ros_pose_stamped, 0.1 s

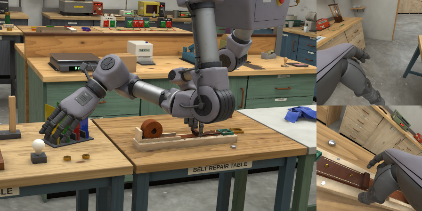R 351 -372 53, -2 1 -100, -75 66 2, 43, tips 15 8 124, 24 90 126, 5 43 74, -11 40 66, -27 38 59. L 328 412 248, 48 9 -87, 17 -98 0, 96, tips 15 12 123, 26 -105 124, 5 -106 125, -16 -106 122, -40 -102 103. Base. Camera -661 1327 682, 56 -79 -26, -80 -59 6
right_pose: {position: {x: 0.3509, y: -0.3716, z: 0.0535}, orientation: {x: 0.410, y: -0.912, z: -0.010, w: 0.006}}
right_gripper: {position: 0.0435}
right_thumb: {thumb_x: 0.0148, thumb_y: 0.0085, thumb_z: 0.1245}
right_index: {index_x: 0.0245, index_y: 0.0904, index_z: 0.1260}
right_middle: {middle_x: 0.0050, middle_y: 0.0435, middle_z: 0.0744}
right_ring: {ring_x: -0.0113, ring_y: 0.0400, ring_z: 0.0658}
right_little: {little_x: -0.0271, little_y: 0.0376, little_z: 0.0593}
left_pose: {position: {x: 0.3281, y: 0.4122, z: 0.2476}, orientation: {x: -0.964, y: -0.084, z: -0.250, w: 0.023}}
left_gripper: {position: 0.0960}
left_thumb: {thumb_x: 0.0150, thumb_y: 0.0120, thumb_z: 0.1231}
left_index: {index_x: 0.0259, index_y: -0.1054, index_z: 0.1244}
left_middle: {middle_x: 0.0050, middle_y: -0.1062, middle_z: 0.1253}
left_ring: {ring_x: -0.0161, ring_y: -0.1064, ring_z: 0.1217}
left_little: {little_x: -0.0397, little_y: -0.1020, little_z: 0.1032}
base: {forward: 0.0000, left: 0.0000, turn_left: 0.000}

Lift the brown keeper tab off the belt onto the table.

right_pose: {position: {x: 0.3509, y: -0.3715, z: 0.0537}, orientation: {x: 0.410, y: -0.912, z: -0.009, w: 0.006}}
right_gripper: {position: 0.0360}
right_thumb: {thumb_x: 0.0148, thumb_y: 0.0125, thumb_z: 0.1245}
right_index: {index_x: 0.0235, index_y: 0.0804, index_z: 0.1260}
right_middle: {middle_x: 0.0050, middle_y: 0.0435, middle_z: 0.0743}
right_ring: {ring_x: -0.0114, ring_y: 0.0400, ring_z: 0.0659}
right_little: {little_x: -0.0272, little_y: 0.0379, little_z: 0.0592}
base: {forward: 0.0000, left: 0.0001, turn_left: 0.000}
